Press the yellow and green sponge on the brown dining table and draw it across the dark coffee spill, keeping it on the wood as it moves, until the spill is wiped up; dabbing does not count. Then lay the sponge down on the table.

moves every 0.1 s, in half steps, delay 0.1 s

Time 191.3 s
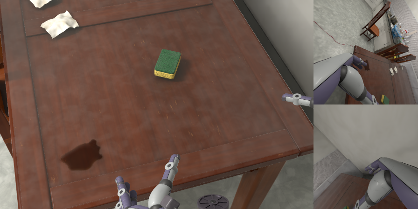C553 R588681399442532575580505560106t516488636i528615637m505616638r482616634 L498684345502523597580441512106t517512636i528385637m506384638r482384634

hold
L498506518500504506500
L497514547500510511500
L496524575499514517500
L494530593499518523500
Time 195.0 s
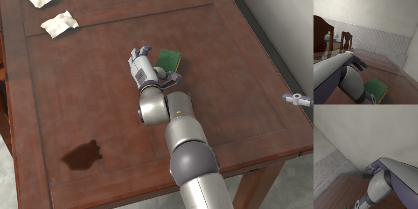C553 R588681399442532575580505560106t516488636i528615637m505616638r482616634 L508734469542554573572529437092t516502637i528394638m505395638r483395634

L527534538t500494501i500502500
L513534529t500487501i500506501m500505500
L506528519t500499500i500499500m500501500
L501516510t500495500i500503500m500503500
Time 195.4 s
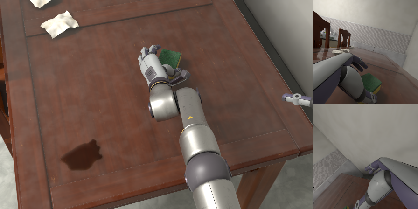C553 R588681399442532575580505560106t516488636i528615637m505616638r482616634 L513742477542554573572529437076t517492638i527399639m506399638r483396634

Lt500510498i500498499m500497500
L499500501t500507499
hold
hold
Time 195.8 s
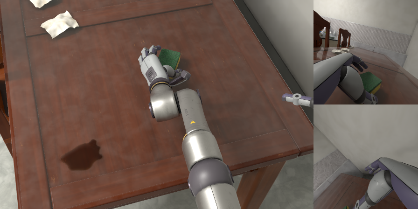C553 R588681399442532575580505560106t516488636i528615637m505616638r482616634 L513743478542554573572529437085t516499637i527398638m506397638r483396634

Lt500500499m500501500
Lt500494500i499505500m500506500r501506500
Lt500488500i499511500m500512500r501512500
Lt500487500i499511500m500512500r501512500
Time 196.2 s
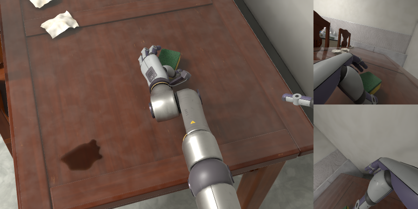C553 R588681399442532575580505560106t516488636i528615637m505616638r482616634 L513743478542554573572529437077t516495637i527402638m505402638r484401634

Lt500488500i499511500m500512500r501512500
Lt500490500i499511500m500512500r501512500
Lt500489500i499512500m500512500r501512500
Lt500490500i500505500m500506500r500505500
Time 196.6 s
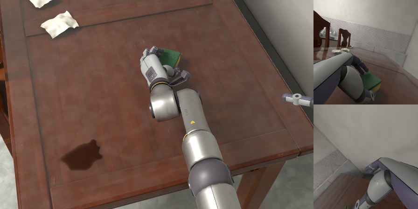C553 R588681399442532575580505560106t516488636i528615637m506616638r482616634 L513742478542554573572529437056t517486637i526414638m506413638r485415634

Lt500501500i500505500m500507499r500504500
Lt500499500m500503499r501506500
Lt500495499i500505499m500505498r501507500
L497494494
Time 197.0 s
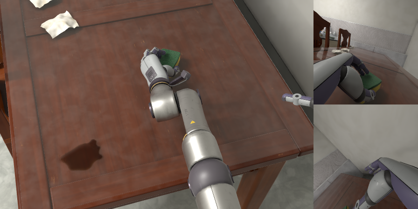C553 R588681399442532575580505560106t516488636i528615637m506616638r482616634 L513742478542554573572529437050t517485637i525421638m506416638r486421634

L492480480500498500500t500492499i500503499
L481470463500496500500i500502500m500504500r500504499
L472468444500494500500m500504500
L467474430500494500500
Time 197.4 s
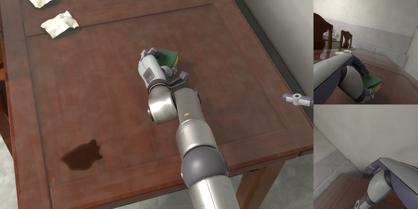C553 R588681399442532575580505560106t516488636i528615637m506616638r482616634 L510738472540553574574530439046t517483637i525424637m505417638r486423634

L465486418499494499500t499494500i500501500m500505499r500504500
L462496412499494499500t499493500i500502500
L458500411500494500500m500505499
L459502409500494500500i500502500m500505499r500504499
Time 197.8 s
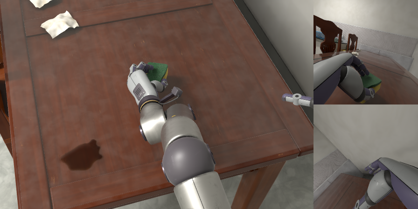C553 R588681399442532575580505560106t516488636i528615637m505616638r482616634 L502735453536553577577530443043t517481637i525426638m506418638r486424635

L458502411499492499500t500493499m500505499
L459502412499492499500i500502500m500505499r500505499
L459502412500494500500m500505499
L458502411500494500500
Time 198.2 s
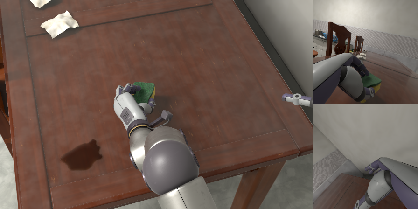C553 R588681399442532575580505560106t516488636i528615637m506616638r482616634 L493735434531553579580529449040t518480637i524428638m505420638r486425634

L458502411499492499500
L458504411499492499500t499496500i500499500r500504499
L459508412500494500500
L460514417500494500500t499497500
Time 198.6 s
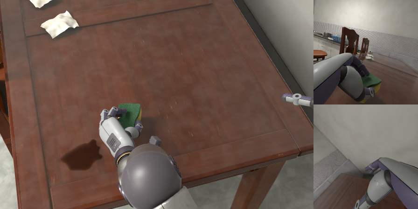C553 R588681399442532575580505560106t516488636i528615637m506616638r482616634 L482736411525553581584530454040t518481637i524428638m505421638r486426634

L468524431500494500500i500499500
L475530447500494500500
L483530464t499496499
L492522480
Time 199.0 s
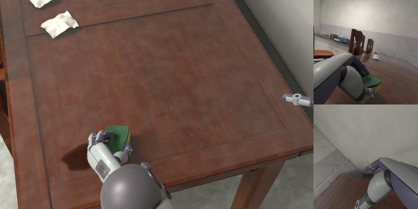C553 R588681399442532575580505560106t516488636i528615637m505616638r482616634 L476742399522553582585530457041t517482637i524427638m505421638r486427634

L497512491
L497506497499498499500t499493499i500501500
Lt499490499i500502500m500505499
hold
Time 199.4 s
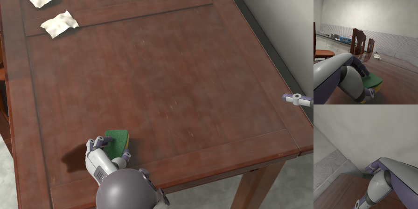C553 R588681399442532575580505560106t516488636i528615637m506616638r482616634 L476743398522553582586529458041t518482637i524428638m506421638r486427634

L494504500
L479508501
L460508501i500501500
L442506505
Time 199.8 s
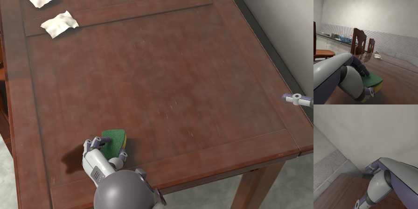C553 R588681399442532575580505560106t516488636i528615637m506616638r482616634 L471744398522553582586529458038t518480637i524429638m506421638r486428634

L426502506
L422502504
L422504504
L423504503
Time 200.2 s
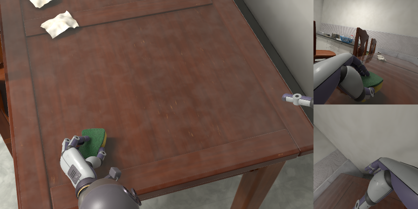C553 R588681399442532575580505560106t516488636i528615637m505616638r482616634 L455744399522553582586529457038t518480637i524429638m505421638r486428634

L423502503
L422502502
L428504490
L449504466
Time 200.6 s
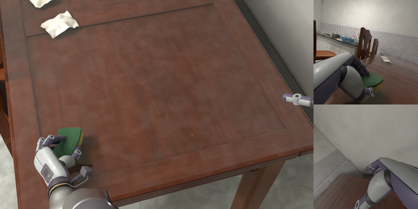C553 R588681399442532575580505560106t516488636i528615637m505616638r482616634 L439744399522553581586529457038t518480637i524429638m506421638r486428634

L476504445
L513504447
L547504459r500502499
L569504477
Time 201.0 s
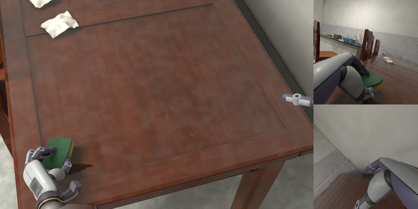C553 R588681399442532575580505560106t516488636i528615637m506616638r482616634 L439744389522553582586530458038t518479637i524429638m505421639r486426634

L578504490
L582506497r500502499
L582506497
L582504497
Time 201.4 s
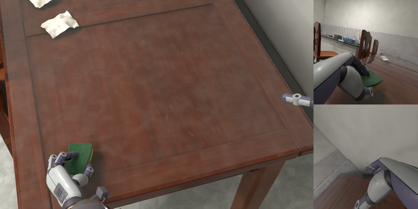C553 R588681399442532575580505560106t516488636i528615637m505616638r482616634 L456744387521553582586530459037t517478637i524429638m506420639r486424634

L578504498r500502499
L567506498
L551506499
L530504500r500502500
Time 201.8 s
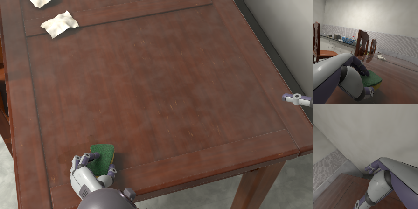C553 R588681399442532575580505560106t516488636i528615637m505616638r482616634 L469744386521553582586530459037t517478636i524429638m506420639r486423634

Lr500501500
hold
Lr500502499
L504496502500500500500
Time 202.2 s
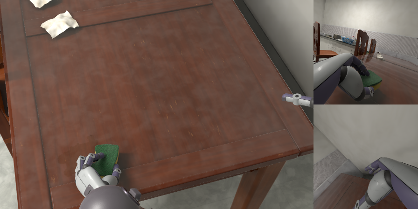C553 R588681399442532575580505560106t516488636i528615637m505616638r482616634 L470744386521553582586530458037t517478636i524429638m506420639r486422634

L515480505499502499500
L534470512r500502500
L550472522
L560484526t500494500m500506499
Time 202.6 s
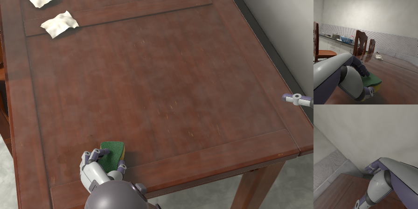C553 R588681399442532575580505560106t516488636i528615637m505616638r482616634 L477740388522554581586529457037t517478636i524429638m506420639r486422634

L554504523
L542520518
L527524511t500493499i500502500m500506499
L515518505t500492499
